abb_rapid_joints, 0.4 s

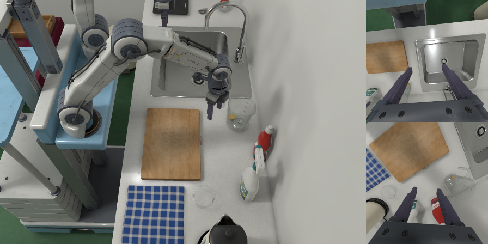R joints -8 34 91 2 54 44, 754 -108 1169, 3 3 -100, 60 80 4, 52. L joints 13 -4 124 0 60 -13, 555 251 1263, 0 0 -100, 0 100 0, 80. Torso joints 892. Camera 634 -798 2110, 0 56 -83, 100 1 1
T_ROB_R: MoveAbsJ [-8.3,33.6,90.6,2.1,54.0,43.8], vmax, fine, tool0;
T_ROB_R: g_MoveTo 52.0;
T_ROB_L: MoveAbsJ [13.5,-3.9,124.2,0.0,59.7,-13.4], vmax, fine, tool0;
T_ROB_L: g_MoveTo 80.0;
Set_torso [892.2];

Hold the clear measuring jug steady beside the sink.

T_ROB_R: MoveAbsJ [-13.8,50.1,69.2,2.2,57.1,60.6], vmax, fine, tool0;
T_ROB_L: MoveAbsJ [13.5,-3.9,124.1,0.0,59.7,-13.5], vmax, fine, tool0;
